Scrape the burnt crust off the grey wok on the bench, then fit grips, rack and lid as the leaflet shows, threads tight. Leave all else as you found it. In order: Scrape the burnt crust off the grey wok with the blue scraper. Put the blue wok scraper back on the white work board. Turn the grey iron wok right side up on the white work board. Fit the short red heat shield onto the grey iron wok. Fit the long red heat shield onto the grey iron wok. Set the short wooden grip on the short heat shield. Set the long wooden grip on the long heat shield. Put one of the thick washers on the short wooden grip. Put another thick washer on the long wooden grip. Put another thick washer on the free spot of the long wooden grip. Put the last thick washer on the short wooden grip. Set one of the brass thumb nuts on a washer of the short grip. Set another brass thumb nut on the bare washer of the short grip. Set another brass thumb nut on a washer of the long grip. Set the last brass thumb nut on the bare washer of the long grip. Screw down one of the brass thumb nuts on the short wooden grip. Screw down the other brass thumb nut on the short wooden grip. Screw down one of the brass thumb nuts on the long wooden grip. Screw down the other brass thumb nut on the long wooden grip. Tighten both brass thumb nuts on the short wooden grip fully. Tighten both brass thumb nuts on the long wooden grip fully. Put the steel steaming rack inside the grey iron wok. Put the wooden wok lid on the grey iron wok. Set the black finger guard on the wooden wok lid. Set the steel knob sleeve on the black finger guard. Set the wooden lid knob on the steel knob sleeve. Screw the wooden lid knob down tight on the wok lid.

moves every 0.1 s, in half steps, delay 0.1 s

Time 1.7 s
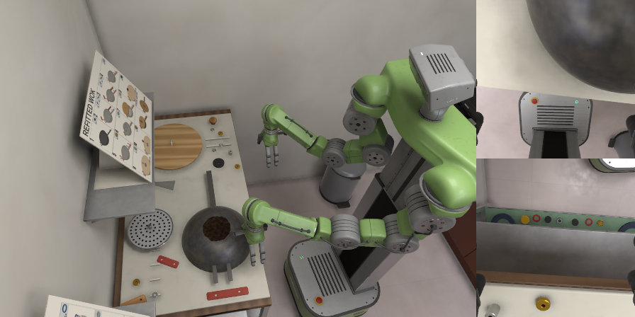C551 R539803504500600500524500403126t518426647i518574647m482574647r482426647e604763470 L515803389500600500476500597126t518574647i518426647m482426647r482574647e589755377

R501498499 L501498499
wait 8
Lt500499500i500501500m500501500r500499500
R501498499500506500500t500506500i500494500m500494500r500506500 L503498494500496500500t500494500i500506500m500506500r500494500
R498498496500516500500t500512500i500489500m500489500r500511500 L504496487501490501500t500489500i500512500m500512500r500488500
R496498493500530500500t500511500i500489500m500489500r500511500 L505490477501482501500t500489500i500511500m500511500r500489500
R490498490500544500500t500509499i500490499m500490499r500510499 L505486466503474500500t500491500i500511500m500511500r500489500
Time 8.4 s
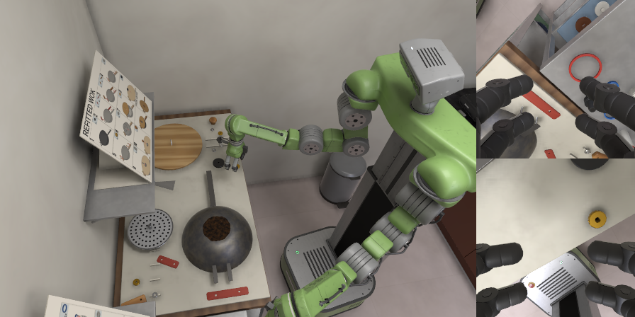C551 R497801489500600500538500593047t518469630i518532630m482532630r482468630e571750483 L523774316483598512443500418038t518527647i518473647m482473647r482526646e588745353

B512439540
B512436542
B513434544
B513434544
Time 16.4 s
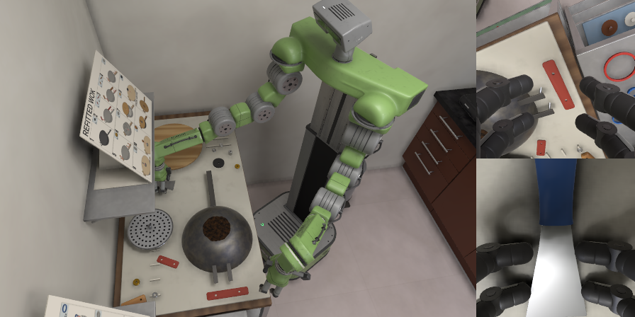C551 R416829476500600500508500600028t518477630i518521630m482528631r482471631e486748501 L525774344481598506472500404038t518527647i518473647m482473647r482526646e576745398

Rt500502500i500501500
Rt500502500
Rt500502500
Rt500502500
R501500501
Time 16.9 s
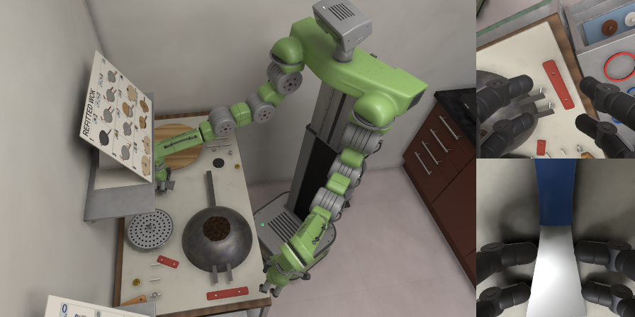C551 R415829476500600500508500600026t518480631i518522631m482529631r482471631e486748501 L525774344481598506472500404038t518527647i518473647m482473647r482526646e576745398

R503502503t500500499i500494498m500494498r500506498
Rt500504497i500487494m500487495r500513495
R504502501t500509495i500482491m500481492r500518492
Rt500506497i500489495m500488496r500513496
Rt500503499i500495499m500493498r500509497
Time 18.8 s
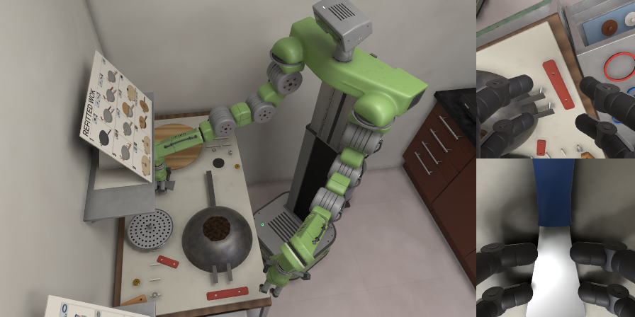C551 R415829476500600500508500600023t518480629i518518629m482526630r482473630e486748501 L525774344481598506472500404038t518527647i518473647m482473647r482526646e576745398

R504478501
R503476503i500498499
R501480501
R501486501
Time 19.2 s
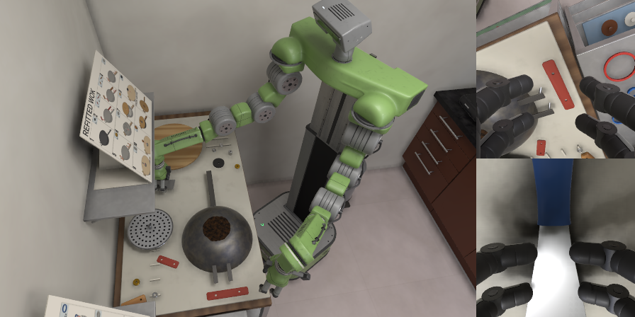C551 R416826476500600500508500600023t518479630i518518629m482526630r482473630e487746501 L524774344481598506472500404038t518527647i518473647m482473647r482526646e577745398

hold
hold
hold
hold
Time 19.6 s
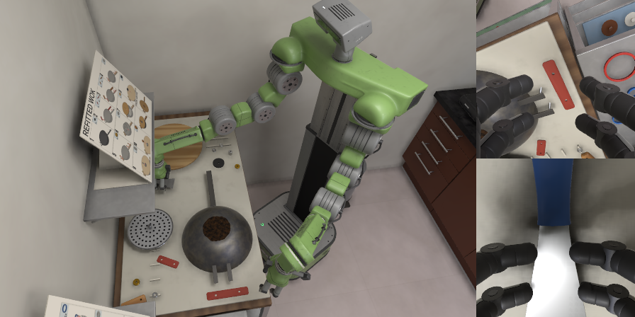C551 R415825476500600500508500600023t518479630i518518629m482526630r482473630e487746501 L524774344481598506472500404038t518527647i518473647m482473647r482526646e576745398

R513496501
R527494501
R548492498
R568484498
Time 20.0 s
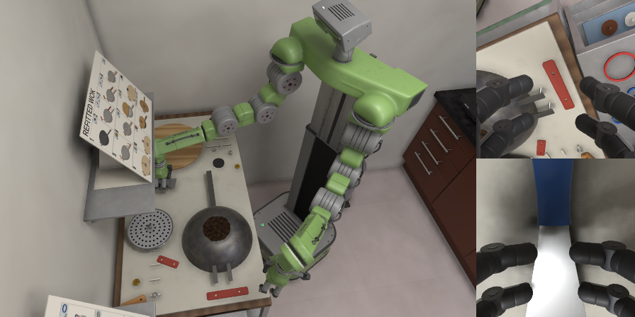C551 R420824476500600500508500600023t518479630i518518629m482526630r482473630e492748502 L524774344481598506472500404038t518527647i518473647m482473647r482526646e577745398

R586472496
R590458494
R583440496
R571426498
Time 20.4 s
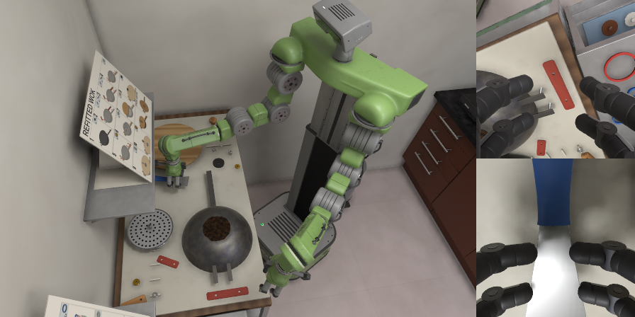C551 R435818475499600500508500600023t518479630i518518629m482526630r482473630e505751505 L525774344481598506472500404038t518527647i518473647m482473647r482526646e576745398

R551422498
R537430499e521478504
R525448499
R516466501
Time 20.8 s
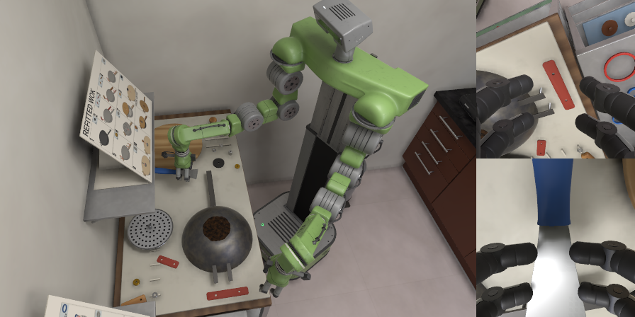C551 R445802475499600500508500600023t518479630i518518629m482526630r482473630e516747507 L525774344481598506472500404038t518527647i518473647m482473647r482526646e576745398

R507484501
hold
R501498501
hold
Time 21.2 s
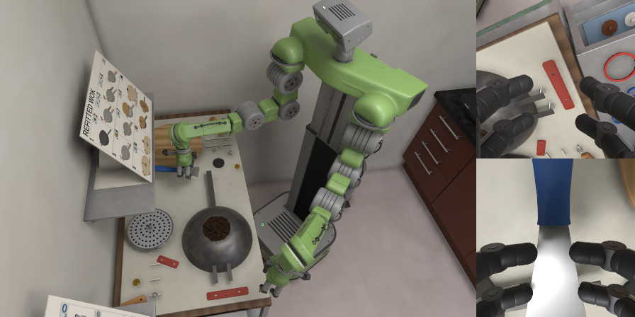C551 R446800475500600500508500600023t518479630i518518629m482526630r482473630e516745507 L525774344481598506472500404038t518527647i518473647m482473647r482526646e576745398

hold
hold
hold
R500500503
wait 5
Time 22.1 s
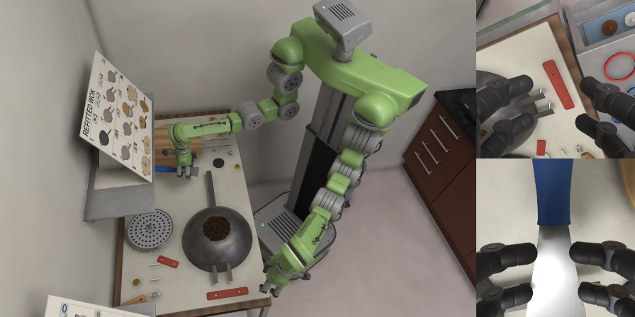C551 R446800475500600500508500600023t518479630i518518629m482526630r482473630e516745507 L525774344481598506472500404038t518527647i518473647m482473647r482526646e576745398

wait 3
R504498490500496503500 L501498501500502500500t500505500i500495500m500495500r500506501
R509496473499492504500 L501498501500506500500t500511500i500489500m500489500r500512501
R515496446496486510500 L501498501500512500500t500515500i500484500m500484500r500516500
R517494420495482514500 L501498501501518501500t500515500i500484500m500484500r500515500
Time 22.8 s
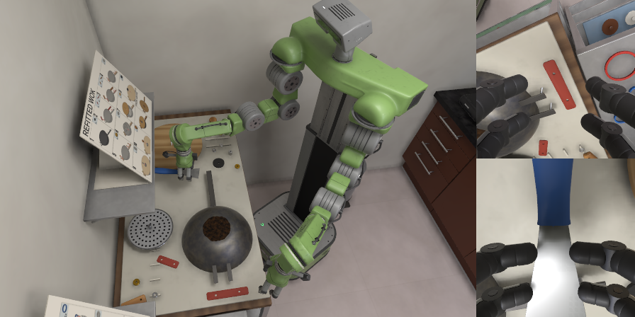C551 R447800471499600499504501600023t518479630i518518629m482526630r482473630e516746507 L524774344481598506469500405053t518535647i518466647m482466647r482534647e576745398

R524494396495474517500 L504498501501524501500
R527492383494470519500 L503498500500526503500
R530494377494468521500 L501498501500526503500
R529492376492470523500 L501498501500526503500
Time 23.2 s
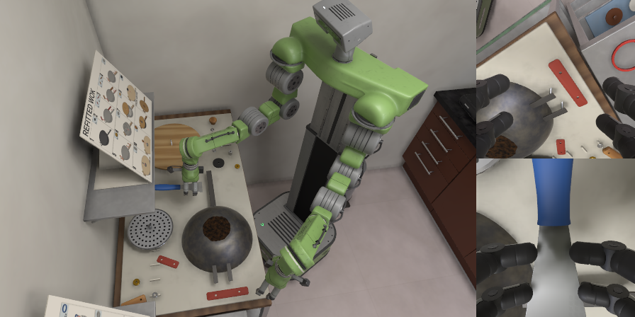C551 R452799446485599494483504598023t518479630i518518629m482526630r482473630e520748499 L524774344481598511452500412078t518547647i518453647m482453647r482546647e576742397

R527494377491470522500 L501498501501528501500
R527492377491468522500 L500498503501528501500
R527492377491468522500 L500498503501528501500
R526492376491468522500 L503498503500526503500
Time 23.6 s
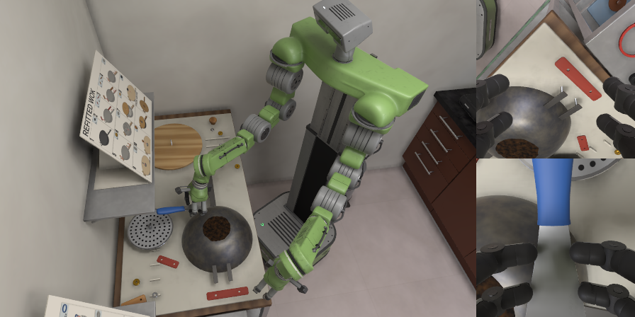C551 R457798420474595484461505592023t518479630i518518629m482526630r482473630e522749490 L524774344483597515436501423078t518547647i518453647m482453647r482546647e576738395

R527494377492468520500 L503498503500526503500
R527494380492468520500 L500498503501526501500
R525496389492472520500 L500498503500526500500
R521500405492476517500 L500498503500522500500
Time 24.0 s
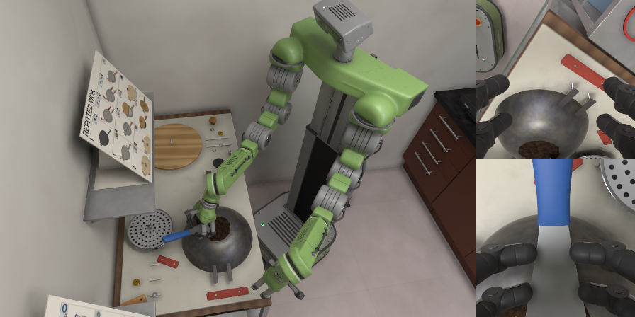C551 R462797398467591475444502583023t518479630i518518629m482526630r482473630e523749481 L525774344484597519424501435078t518547647i518453647m482453647r482546647e575736394

R519506433493482513500 L500496503499514501500
R513508460495488509500 L502496504501508501500
R508508486497494506500 L503496506500504500500
R504504498
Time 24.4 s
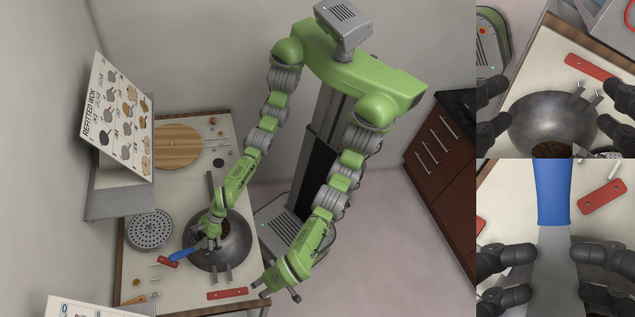C551 R466799384462587468434499575023t518479630i518518629m482526630r482473630e524749474 L525774344486597521418500443078t518547647i518453647m482453647r482546647e575733394

R502504504
R499500504497500500500e496510499 L500498503
hold
hold
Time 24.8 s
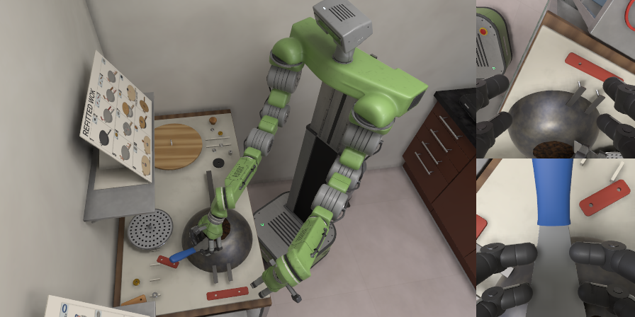C551 R466800385462587467434500575023t518479630i518518629m482526630r482473630e524751474 L525774344486597520418500443078t518547647i518453647m482453647r482546647e575734394

hold
hold
L502498507
R500498506
hold
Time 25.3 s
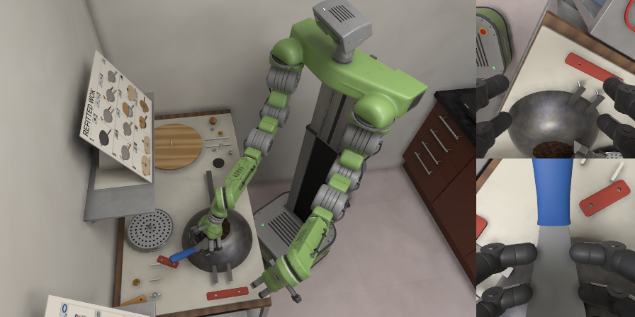C551 R466799384462587467434500575023t518479630i518518629m482526630r482473630e524751474 L525774344486597520418500443078t518547647i518453647m482453647r482546647e575734394

Re499502499 Le503470503
hold
hold
R502502504
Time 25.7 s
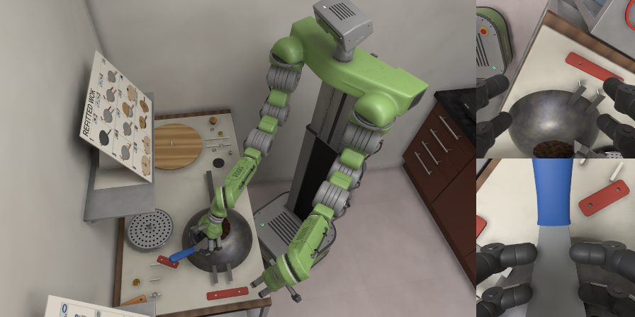C551 R465799385462587467434500575023t518479630i518518629m482526630r482473630e524751475 L525774344486597520418500443078t518547647i518453647m482453647r482546647e575730395

R502502504
R506506505
R512506511
R526504525
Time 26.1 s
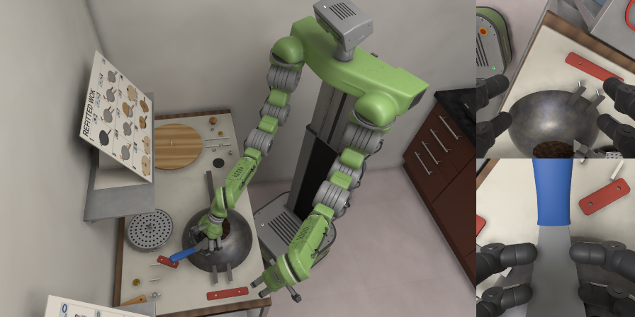C551 R466800385462587467434500575023t518479630i518518629m482526630r482473630e524752475 L525774344486597520418500443078t518547647i518453647m482453647r482546647e575730395

R542504540
R554504551
R555502552
R557502551
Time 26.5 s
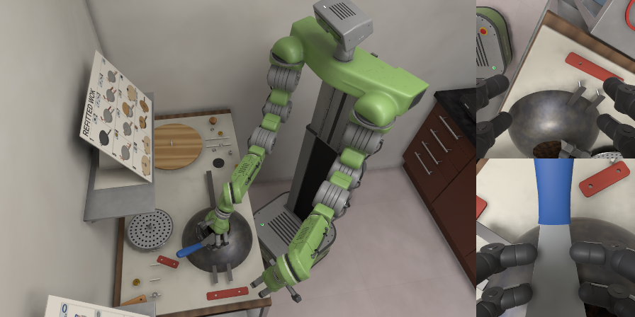C551 R473801391462586467434500575023t518479629i518518630m482526629r482473630e529755482 L525774344486597520418500443078t518547647i518453647m482453647r482546647e575730395

R555502549
R547502544
R534502531
R502502504
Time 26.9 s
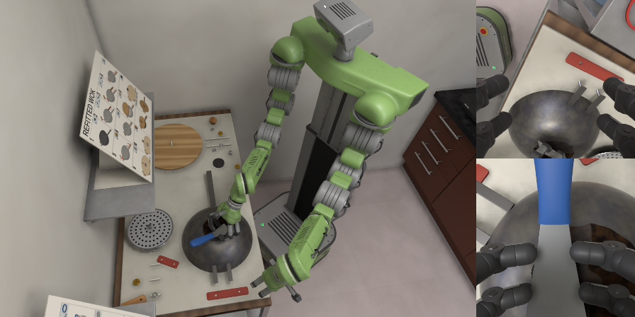C551 R485801401462586466434501575023t518479629i518518630m482526629r482473630e537760494 L525774344486597520418500443078t518547647i518453647m482453647r482546647e575730395

R471502478
R451502462
R443500455
R443500455
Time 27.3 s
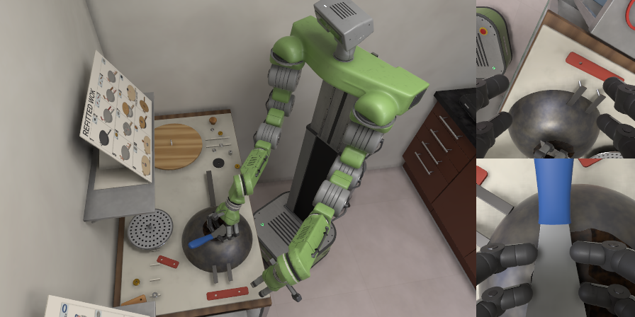C551 R480801398463587467434500575023t518480629i518519630m482526629r482473629e534758488 L525774344486597520418500443078t518547647i518453647m482453647r482546647e575730395

R445498456
R451498462
R462498470499500501500
R491498495
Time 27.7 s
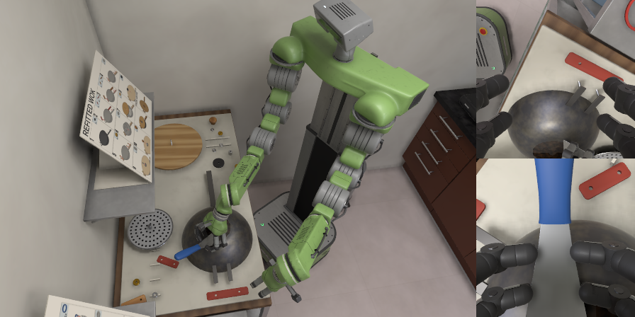C551 R468801387463587468434500575023t518480629i518519631m482526629r482473629e525751476 L525774344486597520418500443078t518547647i518453647m482453647r482546647e575730395

R523498522
R548500542
R557500551
R558500552
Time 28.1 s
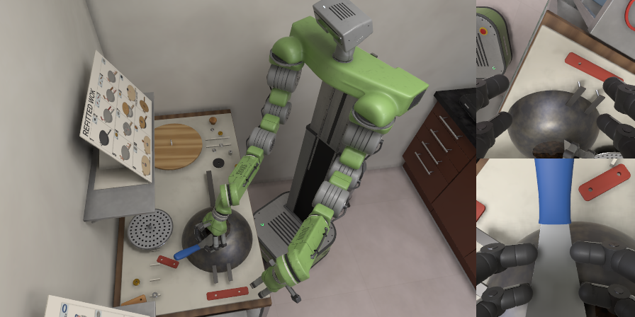C551 R471801390463587467434500575023t518480629i518519630m482526629r482473630e528754480 L524774344486597520418500443078t518547647i518453647m482453647r482546647e575730395

R557500551
R554502548
R547502541
R519500518
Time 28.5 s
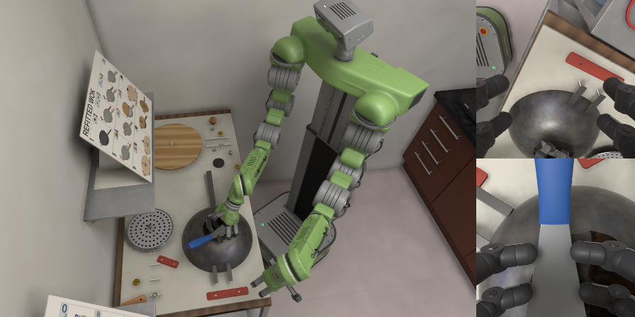C551 R482801399463587467434500575023t518480629i518519630m482526629r482473630e535758491 L525774344486597520418500443078t518547647i518453647m482453647r482546647e575730395

R487500493
R462500470
R451500459
R443500455
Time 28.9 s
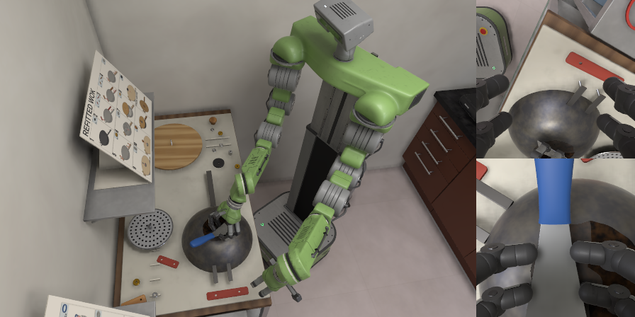C551 R482801399463587468434500575023t518480629i518519631m482526629r482473629e535758490 L525774344486597520418500443078t518547647i518453647m482453647r482546647e575730395

R445498456
R446498458
R454498462
R475498482
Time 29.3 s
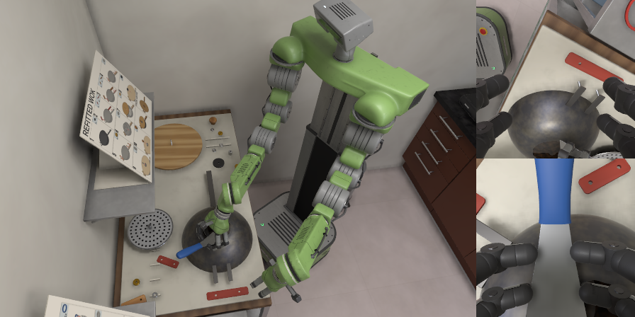C551 R471801389463587468434500575023t518480629i518519631m482526629r482473629e527753479 L525774344486597520418500443078t518547647i518453647m482453647r482546647e575730395

R504498507
R532498530
R551500545
R558500552
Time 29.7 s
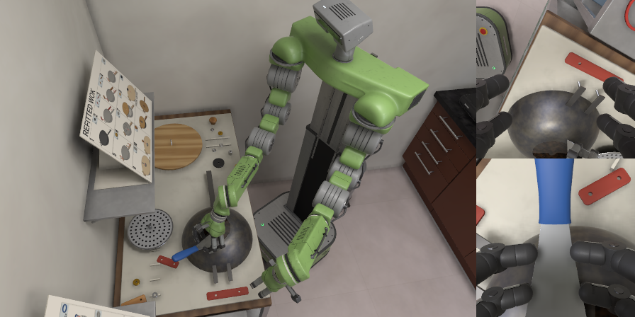C551 R469801388463587468434500575023t518480629i518519631m482526629r482473630e527752478 L524774344486597520418500443078t518547647i518453647m482453647r482546647e575730395

R558500552
R558500549
R554502548
R535502530
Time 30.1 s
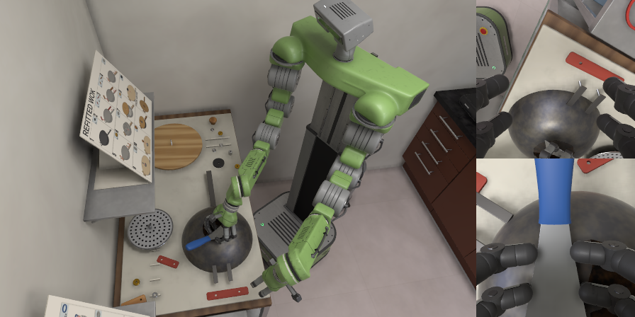C551 R482801399463587467434500575023t518480629i518519630m482526629r482473630e536758492 L525774344486597520418500443078t518547647i518453647m482453647r482546647e575730395

R509500511
R478500485
R458500466
R446500455
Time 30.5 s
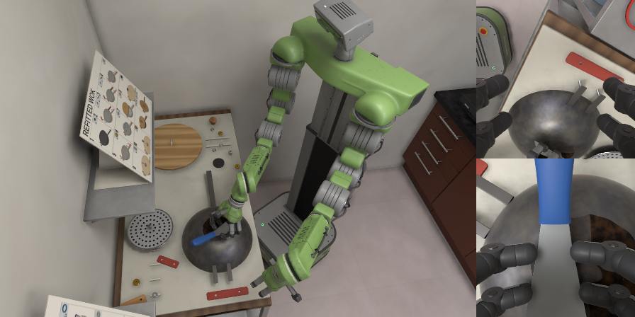C551 R482801399463587468434500575023t518480629i518519631m482526629r482473630e534757489 L525774344486597520418500443078t518547647i518453647m482453647r482546647e575730395

R445500454
R445498456
R445498459
R445498473
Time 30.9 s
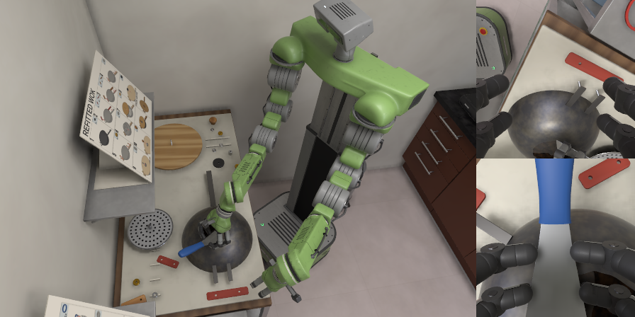C551 R471801389463587468434500575023t518480629i518519631m482526629r482473629e526752478 L525774344486597520418500443078t518547647i518453647m482453647r482546647e575730395

R450498492
R464498518e485510505
R482498543
R513498553
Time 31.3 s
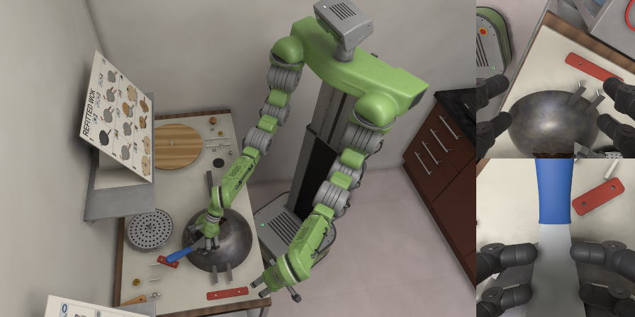C551 R462801387463587468434500575023t518479629i518519630m482526629r482473630e523750476 L525774344486597520418500443078t518547647i518453647m482453647r482546647e575730395

R537500554
R554500551
R558500552
R560500550
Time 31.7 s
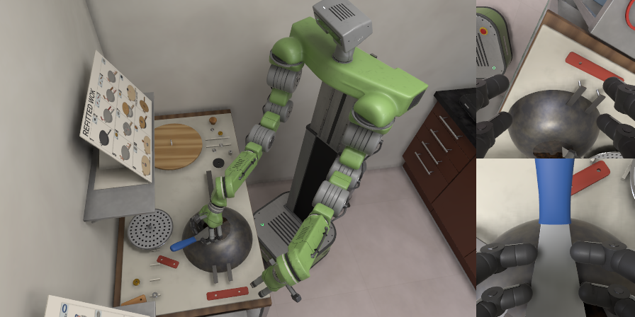C551 R469801399463587467434500575023t518480629i518519630m482526629r482473630e530757488 L525774344486597520418500443078t518547647i518453647m482453647r482546647e575730395

R557502548
R548502542
R535500533
R504500507
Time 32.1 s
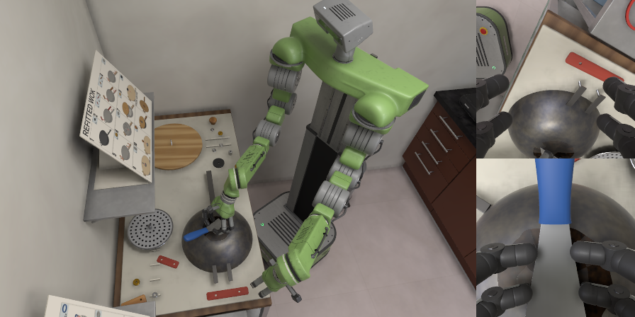C551 R478801407463587467434500575023t518480629i518519631m482526629r482473630e535759496 L525774344486597520418500443078t518547647i518453647m482453647r482546647e575730395

R474500478
R452500460
R445500454
R445500454
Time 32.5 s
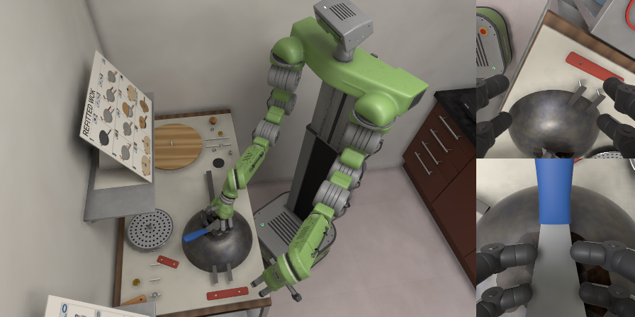C551 R475801404463587468434500575023t518480629i518519631m482526629r482473630e533758492 L525774344486597520418500443078t518547647i518453647m482453647r482546647e575730395

R446498455
R451498462
R461498472
R491498495
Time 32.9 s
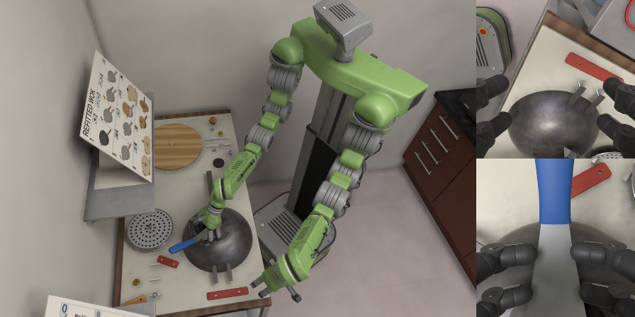C551 R464801394464587468434500575023t518480629i518519631m482526629r482473629e525753481 L525774344486597520418500443078t518547647i518453647m482453647r482546647e575730395

R523498522
R547500541
R557500551
R558500552
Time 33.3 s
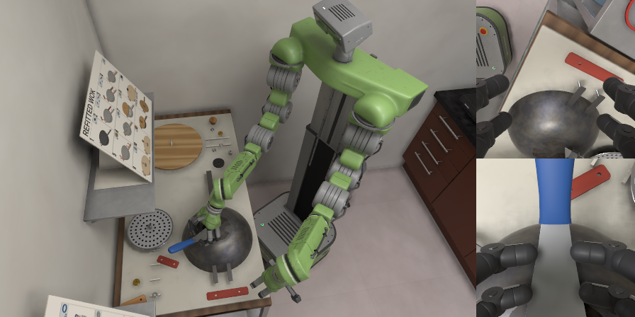C551 R467801397463587467434500575023t518480629i518519631m482526629r482473630e529756487 L525774344486597520418500443078t518547647i518453647m482453647r482546647e575730395

R557500551
R554502548
R549502544
R533500529
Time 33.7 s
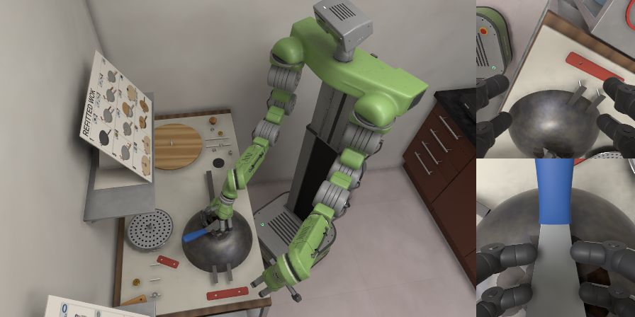C551 R478801407463587467434500575023t518480629i518519631m482526629r482473630e536759497 L525774344486597520418500443078t518547647i518453647m482453647r482546647e575730395

hold
hold
R500500503
R499500501
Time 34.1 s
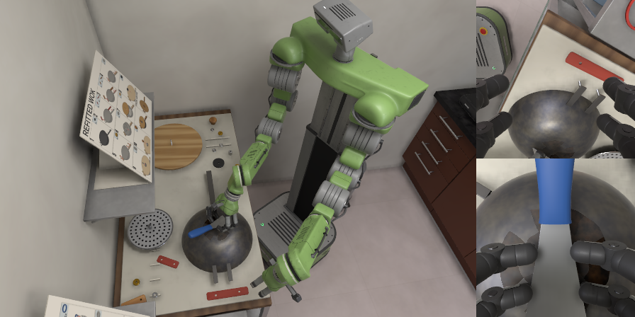C551 R481801409463587467434500575023t518480629i518519631m482526629r482473630e537759498 L525774344486597520418500443078t518547647i518453647m482453647r482546647e575730394

R490500493
R475500482
R458500469
R448500459
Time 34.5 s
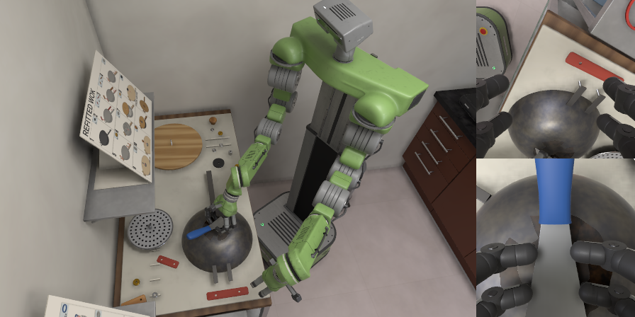C551 R478801406463587468434500575023t518480629i518519631m482526629r482473630e534758494 L525774344486597520418500443078t518547647i518453647m482453647r482546647e575730395

R446498455
R446498455
R445498456
R446498461
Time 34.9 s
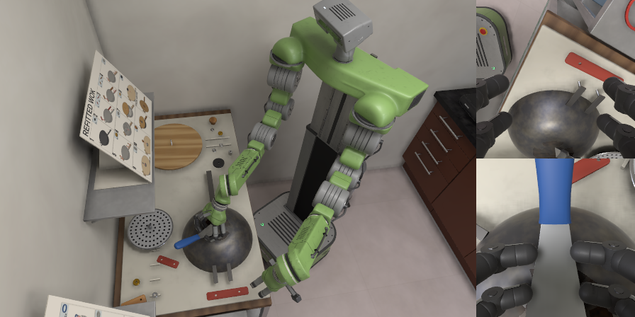C551 R468801398463587468434500575023t518480629i518519631m482526629r482473629e528755485 L525774344486597520418500443078t518547647i518453647m482453647r482546647e575730395

R449498485
R454498511
R476498535
R500498550
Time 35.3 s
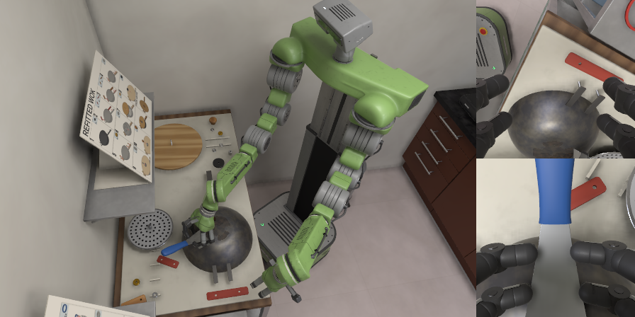C551 R457801393463587468434500575023t518480629i518519631m482526629r482473630e521751479 L525774344486597520418500443078t518547647i518453647m482453647r482546647e575730395

R529500554
R547500552
R558500549
R558500549e541524550
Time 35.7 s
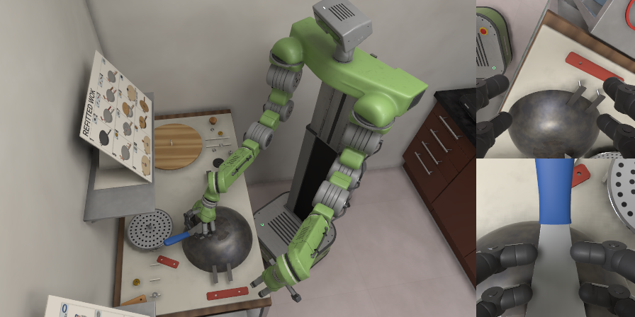C551 R461801403463587467434500575023t518480629i518519631m482526629r482473630e526755488 L525774344486597520418500443078t518547647i518453647m482453647r482546647e575730395

R558502549e540522548
R552502546e535518547
R538502533
hold
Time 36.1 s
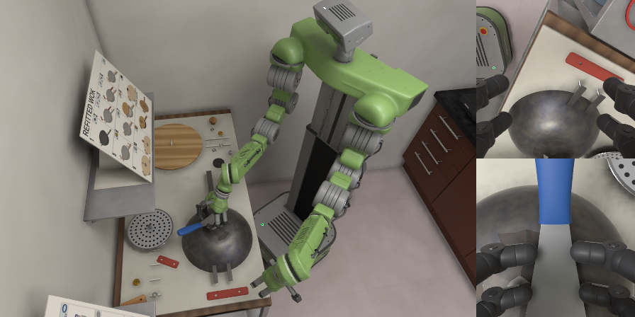C551 R472801412463587467434500575023t518480629i518519631m482526629r482473630e534759499 L525774344486597520418500443078t518547647i518453647m482453647r482546647e575730395

R487500491
R461500469
R446500455
R443500452
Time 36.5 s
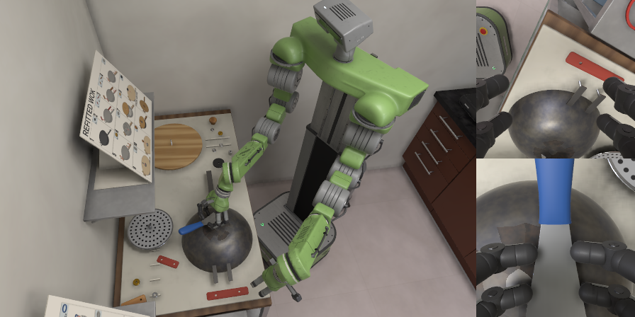C551 R471801411463587467434500575023t518480629i518519631m482526629r482473630e533759497 L525774344486597520418500443078t518547647i518453647m482453647r482546647e575730394

R445498454
R449498458
R461498469
R478498485
